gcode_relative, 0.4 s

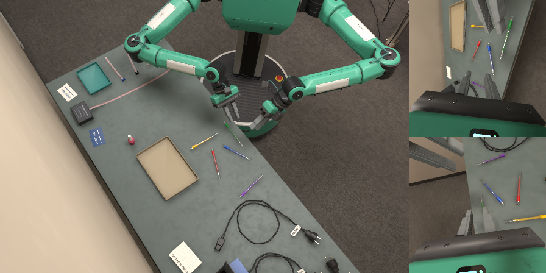R 607 -33 101, 51 47 -71, 68 -73 0, 22. L 665 58 157, 50 -53 -69, -44 53 -73, 30. Camera 1372 -21 1472, -43 -8 -90, -17 99 0

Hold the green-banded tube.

T1 G91 G1 X-14.1 Y-5.4 Z21.1
